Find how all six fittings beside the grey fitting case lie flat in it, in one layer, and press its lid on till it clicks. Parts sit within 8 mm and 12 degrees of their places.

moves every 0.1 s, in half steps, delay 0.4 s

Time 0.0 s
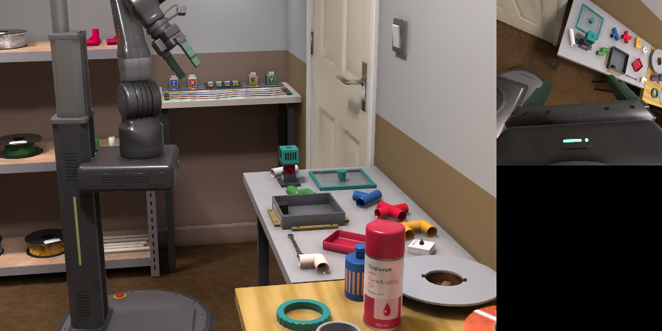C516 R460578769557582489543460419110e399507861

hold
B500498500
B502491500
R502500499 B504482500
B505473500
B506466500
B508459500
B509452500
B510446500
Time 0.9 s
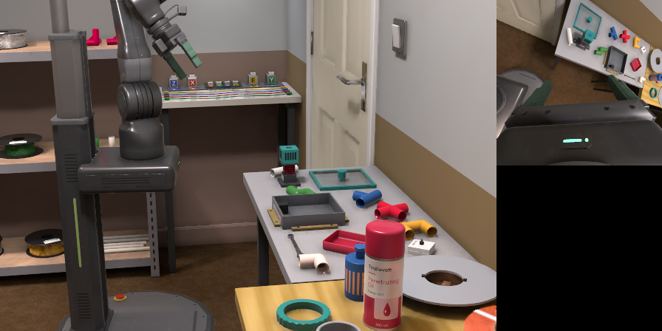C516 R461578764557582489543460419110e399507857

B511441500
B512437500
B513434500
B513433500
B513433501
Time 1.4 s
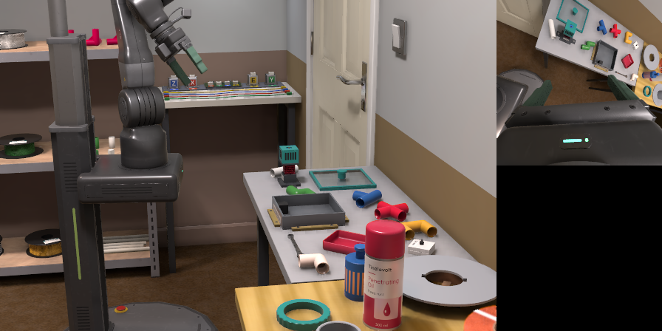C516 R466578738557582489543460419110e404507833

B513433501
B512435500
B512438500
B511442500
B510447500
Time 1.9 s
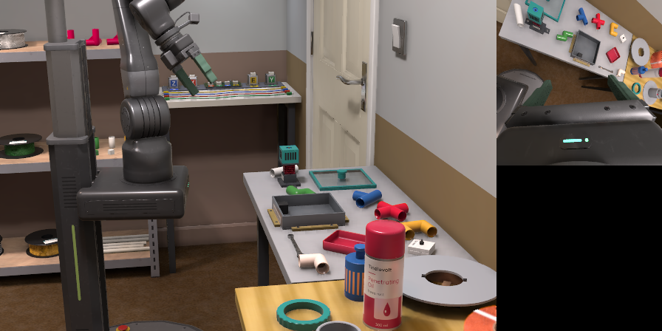C516 R474578702557582490543460419110e412507797

B509453500
B508460500
B506467500
B505475500
B503484500
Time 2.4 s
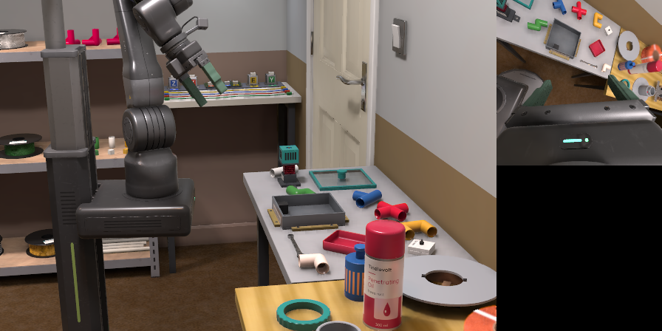C516 R481578669557582490543460419110e418507764

B501492500
hold
hold
hold
hold
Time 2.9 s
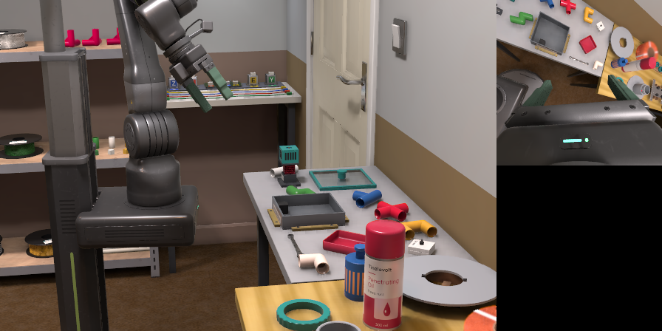C516 R484578655557582490543460419110e422507747

R504502500498498501460
R510502502497494504460
R524506504494486510460
R539512503488478515460
R555518503484468521460
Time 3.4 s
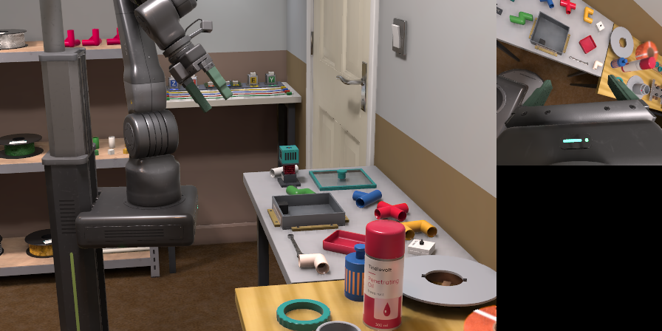C516 R484578655557582489543460419110e422507747

R567522504482458527477
R572524506483454529500
R573524508485454528500
R573524508487452527500
R574522505488450526500
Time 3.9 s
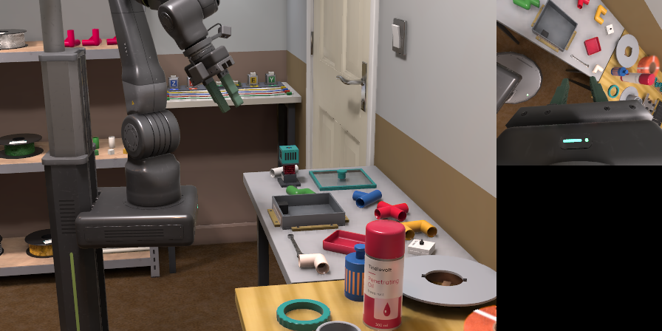C516 R494581656546588492565460435039e420505739

R574522505491450527500
R571524507493450526500
R571524507496450524500
R569522508498452523500
R559518506501458520500
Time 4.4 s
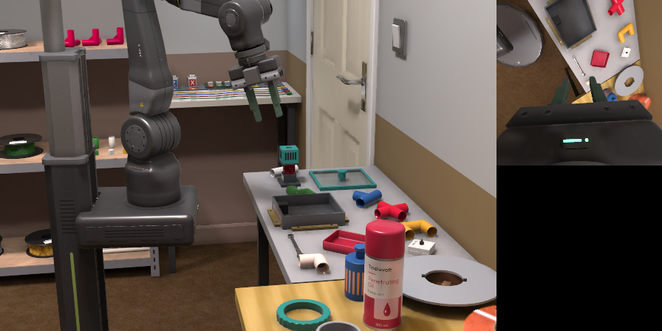C516 R514588657524597496594476478039e433502721

R543514505501468515500
R524508504500480509500
R511504504502490504500
R503500501
R500498500500500500500
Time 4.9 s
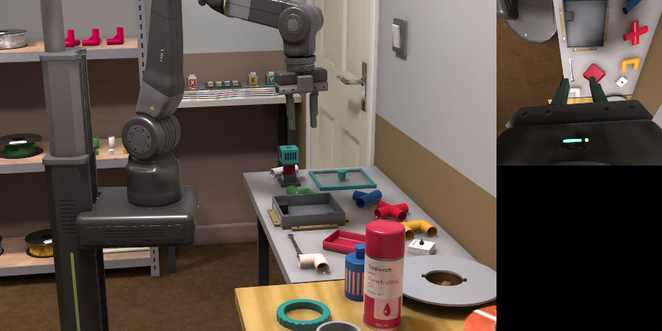C516 R532594659503600500598497521039e457505710

hold
hold
hold
hold
hold
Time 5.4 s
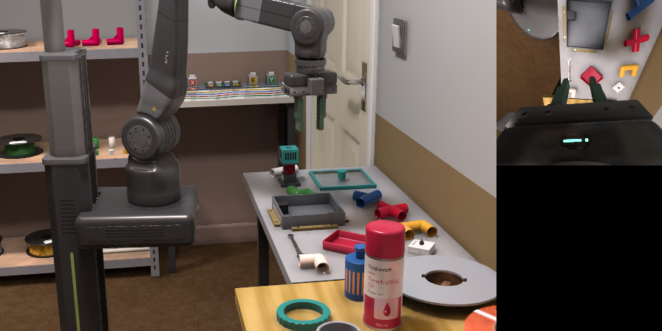C516 R535595659500600500596500528039e462506708

R496498504
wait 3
R504504500
R513510498
R530526496
R548544494
R564556490
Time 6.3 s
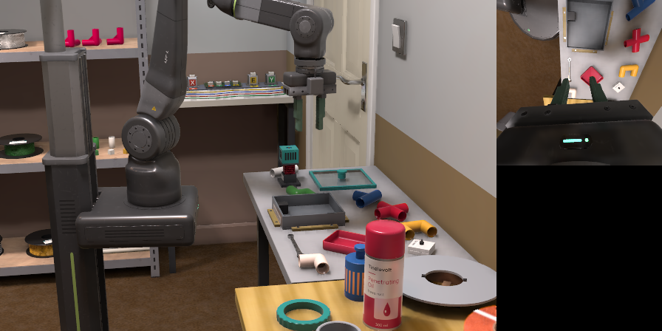C516 R534595659500600500596500528039e462506708

R572562486
R572564486
R572564488
R572562488
R572562488
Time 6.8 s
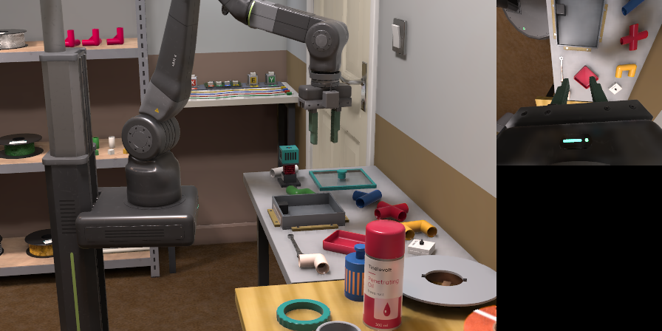C516 R545604658499600500596501528039e473510704

R571564489
R571564489
R572562488
R571560489
R564556490
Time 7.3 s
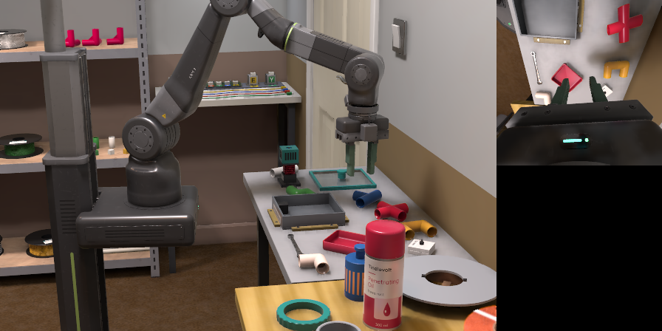C516 R566622654499600500596501528039e495522697

R555548493
R536532495499502498500
R517514498
R504502500
hold
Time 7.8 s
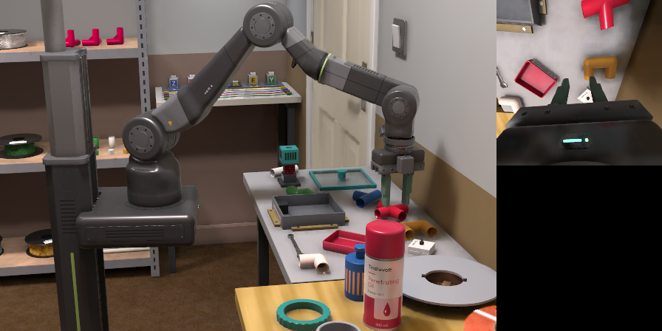C516 R585639650499600500596501528039e514540692

hold
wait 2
R497510499500498500500
R496524500
R496534500
R496538502
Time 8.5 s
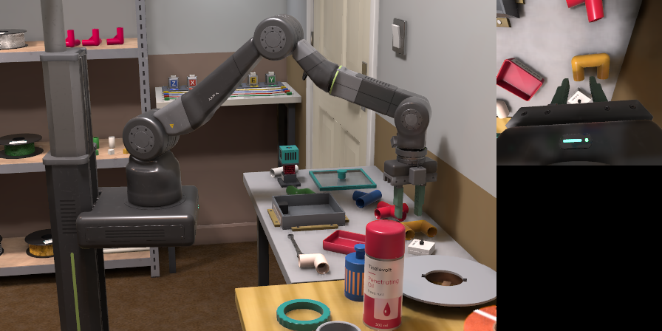C516 R591644649500600500596500527039e518546691

R496534502
R498526501
R498516501
R498508501502500499461
R499502503
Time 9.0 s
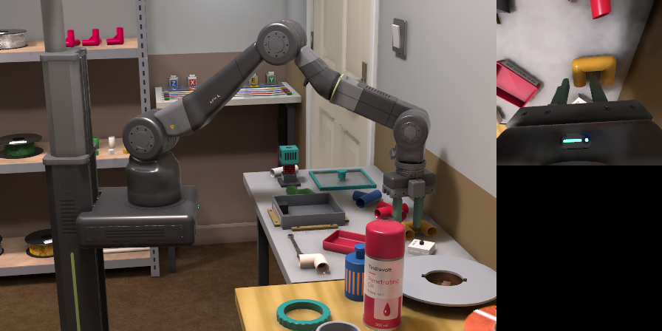C516 R590653649500600500596500528039e520548690

R499502503499500498500
R499500503
hold
hold
hold
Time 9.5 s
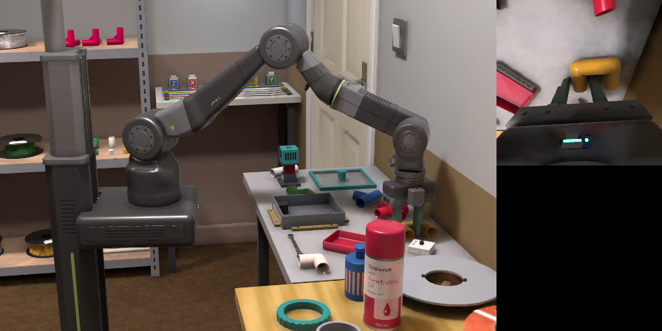C516 R590656649500600501596500528039e521551690

hold
R498488501
R496474502500496500500
R491454504500484500500
R485438510500470500500
R475444517500456500500
R466460522500448500500
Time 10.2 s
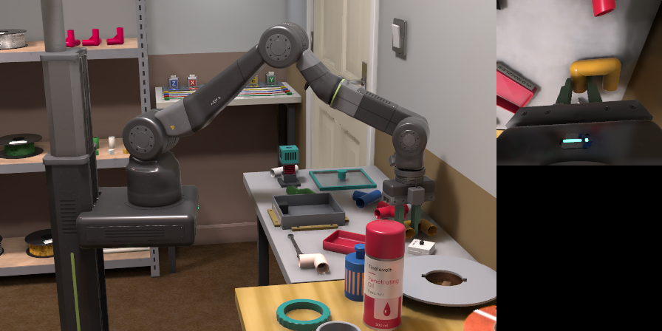C516 R590655649500600500596500528026e521550690

R462480523500446500500
R462492523500444500500
R462498523498444501500
R462498522498444501500
R462498522501444502500
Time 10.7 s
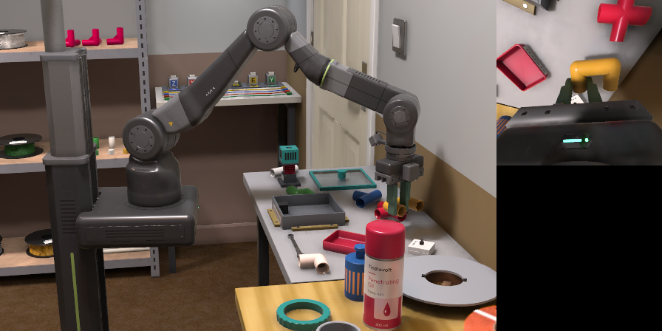C516 R585643653501600500579499561026e514540693

R462498523501444502500
R462498523500444500500
R462498523500444500500
R461498524500446500500
R462498523500446500500
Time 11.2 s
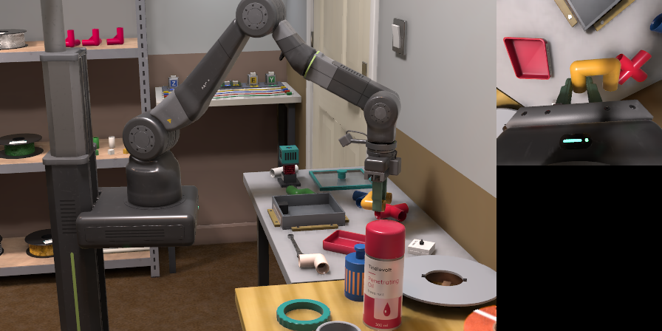C516 R574642658500600500537500593026e508533696

R462498523500444500500
R462498523500444500500
R462498523500444500500
R462500522500444500500
R462502522500444500500
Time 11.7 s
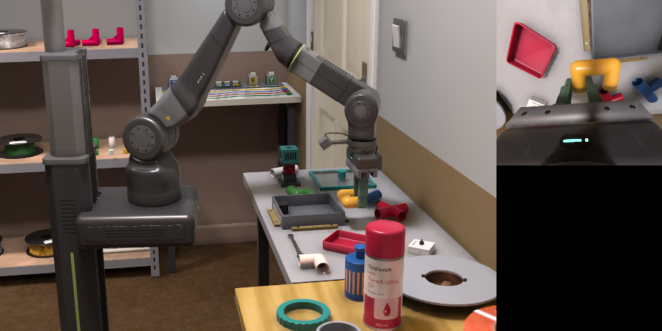C516 R564642664500600500485500599026e502527700

R462504523501444502500
R462504523500444500500
R462506523500444500500
R462506523500444500500
R462506522500444500500
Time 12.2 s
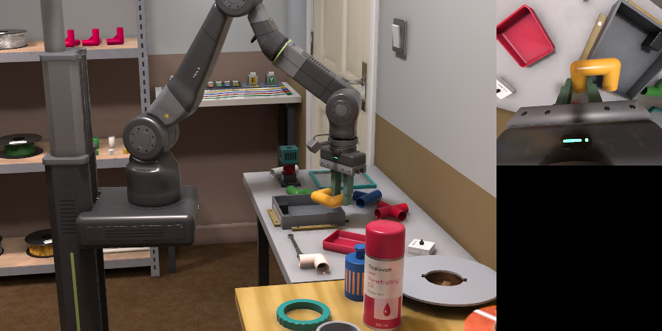C516 R554643670500600500436500577026e496521703

R462506522500444500500
R462506523500446500500
R464506522500446500500
R469504518500448500500
R479502511501462502500
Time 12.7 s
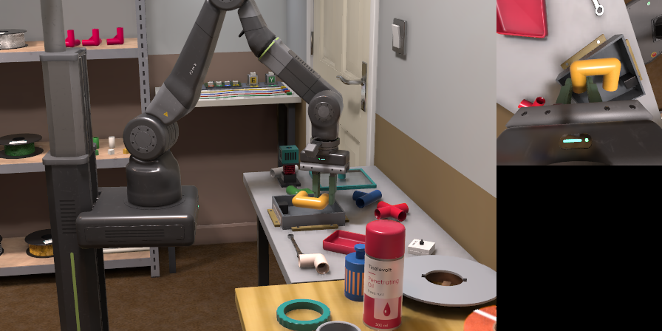C516 R544645676500600500406500533026e491518706

R487502506500478500500
R495500503500490500500
hold
R498498501
hold
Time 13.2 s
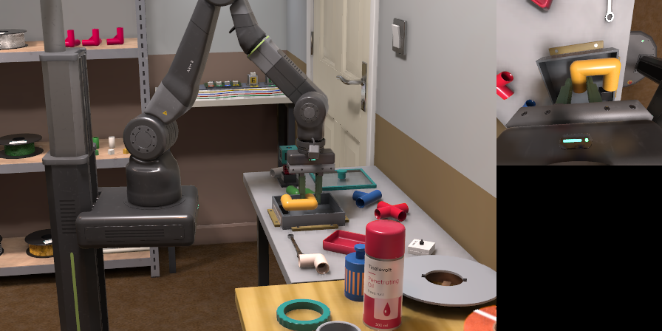C516 R537647681500600500401500490026e487515708

hold
R500502500
R502506499
R502512499
R500516500
R498520501
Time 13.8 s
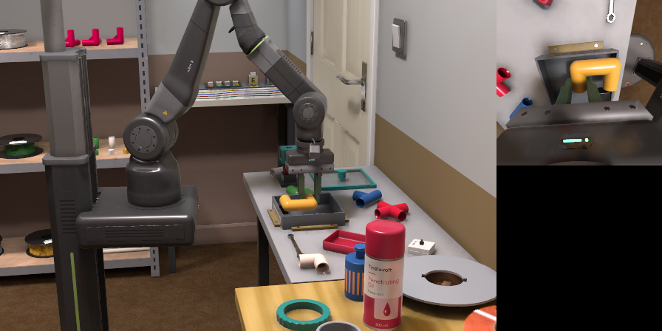C516 R537647681500600500401500487026e487515708

R498522501
R498522501
R498518501
R498512501
R498508501500500500510
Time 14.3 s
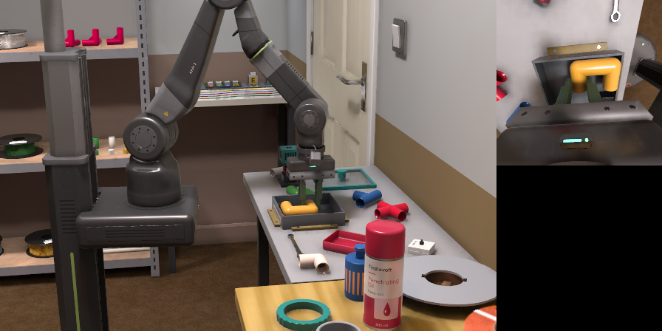C516 R537651681500600500401500487026e490517708

R498504501500500500506
hold
R498500501
hold
hold
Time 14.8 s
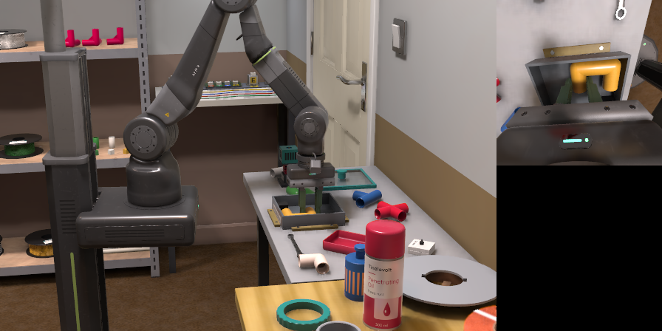C516 R537656681499600500401499487026e494520707

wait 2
R498490501
R498480501500500500503
R498460501
R497442499499500498500
R496440493496500496500
R497450481492500493500
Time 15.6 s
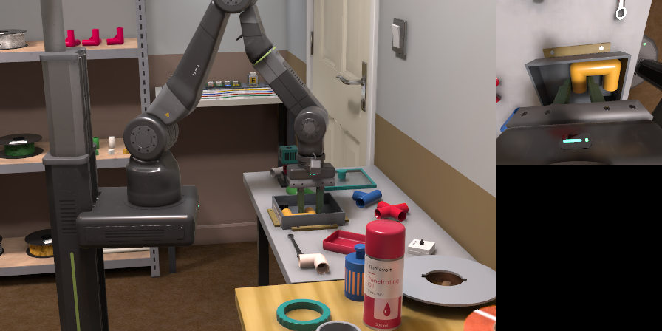C516 R537655681499600500401499487032e493519707

R496470457488500486500
R495488431484500481500
R493496414483502479500
R494498404483502479500
R494500403483502479500
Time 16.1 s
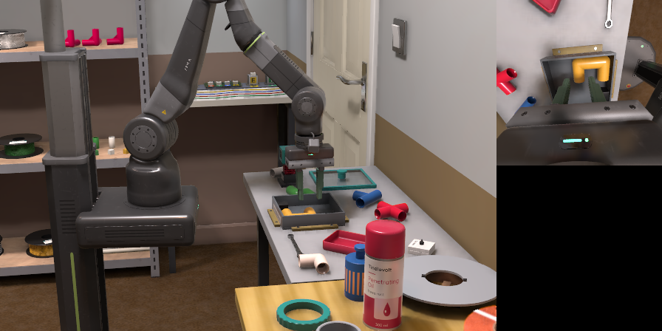C516 R537642679503600497401502487035e482513709

R494500403483502479500
R491500402491500482500
R493500401499500485500
R494500400505500488500
R494504403514498493500
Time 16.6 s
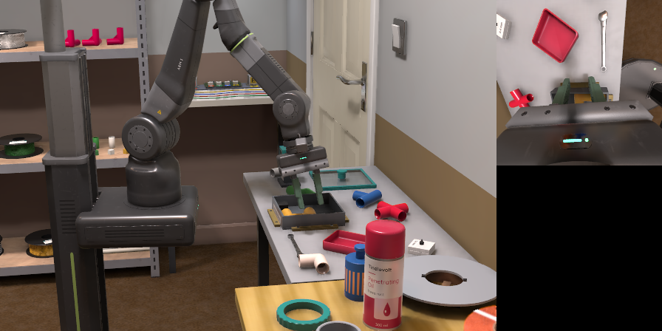C516 R536641655521596483403519487035e478512702

R492510403517498494500
R493516405519498493500
R493518414520496495500
R494516427518496495500
R496510453514498497500
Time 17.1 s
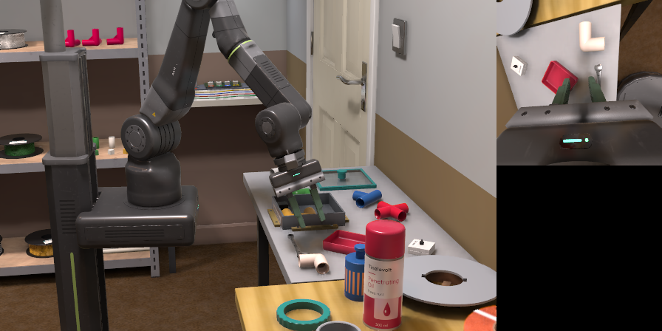C516 R534641628533593485406531487035e478516686

R497504477509500500500
R499500494504500500500
hold
hold
hold
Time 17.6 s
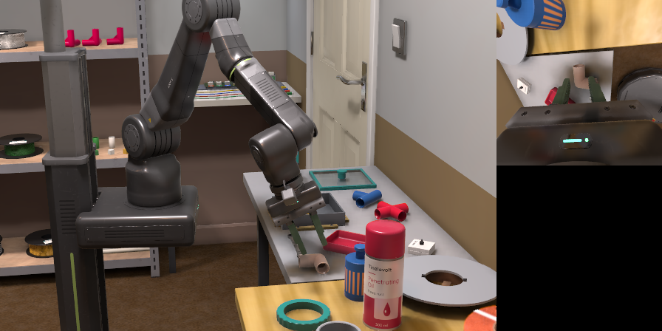C516 R533646606538593502408538491035e480527666

hold
R497498504
R498498505498500501500
R503504505
R505510506498502501500
R506514504
R506518504
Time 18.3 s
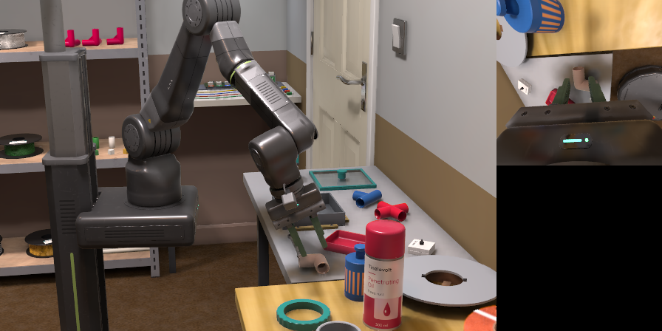C516 R533646606537593503408538492035e480528665

R508520503
R508520503
R508518503
R506518504
R504512503
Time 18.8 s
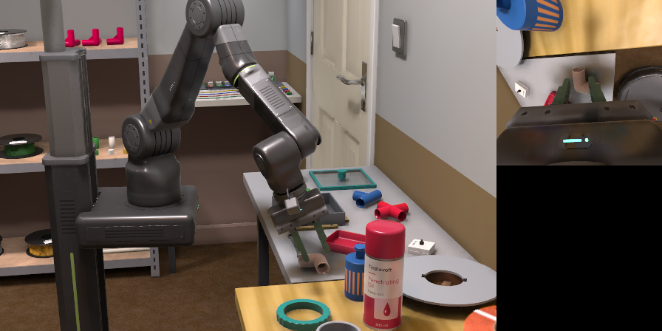C516 R535650606537593502407537492035e482529665

R501506502500500500465
R500502500
hold
hold
R499498503
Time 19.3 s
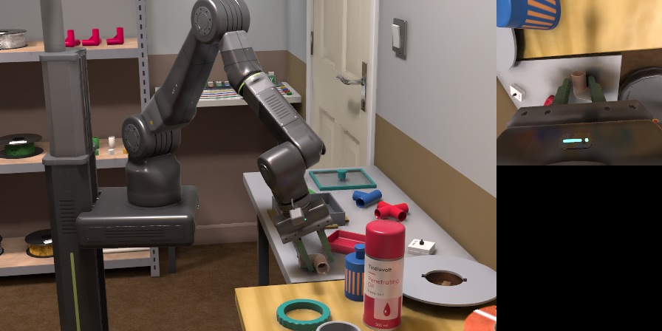C516 R537655607537593502407537492035e485532663

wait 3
R498488505503506501500
R499476512506516504500
R501452524511530508500
R503432537513544512500
R503424546514550515500
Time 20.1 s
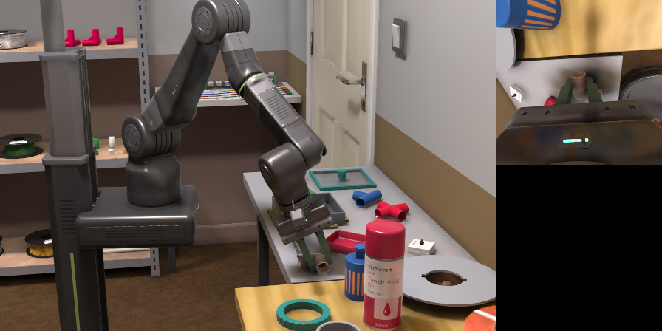C516 R537655607537593502407537492027e486533662

R503428550516552514500
R504448547513554513500
R502470548512554514500
R503488550512554514500
R505496549511556513500
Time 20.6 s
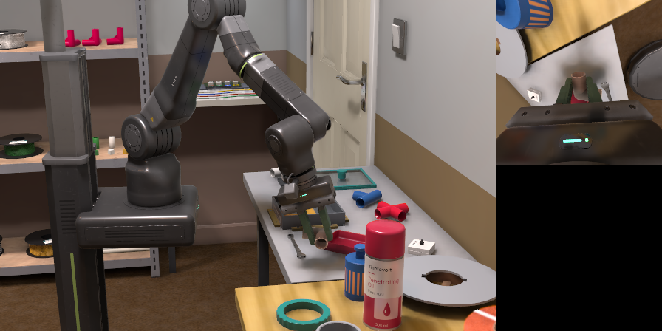C516 R538642614529596501407528525027e483524673

R505498549509556513500
R503498550507556514500
R503498550504556513500
R503498550504556513500
R503498550502556513500
